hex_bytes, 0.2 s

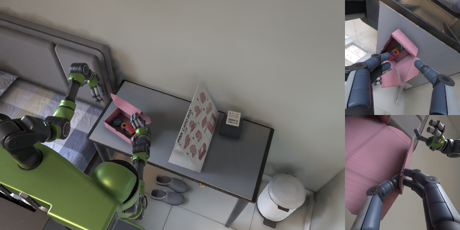R -190 1455 948, -37 -11 92, -60 -73 -33, 0, tips 0 -7 145, 12 9 146, -12 6 145. L -398 1438 1068, 32 89 -33, 5 34 94, 50, tips 0 34 145, 12 -33 147, -12 -33 147. Base. Camera 1633, 1 84 55, 100 -1 0

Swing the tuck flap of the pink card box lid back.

800800800800800800FFF80080080080080080080080080080080080080080080099E800800800800800800800800800800800800
